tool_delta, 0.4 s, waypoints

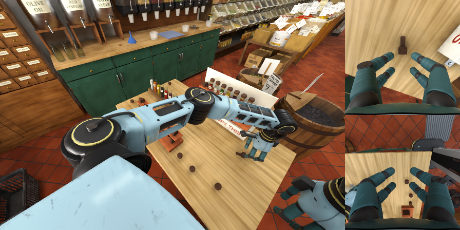R 297 390 38, 0 100 0, -78 0 -63, 30, tips 19 -23 131, 19 23 131, -19 23 131, -19 -23 131. L 371 544 268, 0 100 -1, 37 1 93, 34, tips 19 25 131, 19 -25 131, -19 -25 131, -19 25 131. Base. Head 50 47. Camera 595, 0 73 68, 100 0 0

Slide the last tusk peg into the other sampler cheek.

R500500500500500500499t500500500i500500500m500499499r500500499 L499500533499499500501t500500500i500500500m500500500r500500500 B500500500 E500500
